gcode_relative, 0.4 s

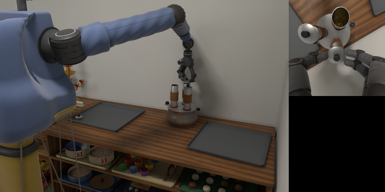R 976 -468 289, 1 -1 -100, 55 83 0, 44, tips 0 -35 160, 15 32 160, -15 31 160. Base. Camera -838 -1066 823, 84 43 -32, 46 -89 -1

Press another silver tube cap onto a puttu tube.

G91 G1 X-0.6 Y0.2 Z-4.6 A0.0 B0.0 C0.0 S29.2
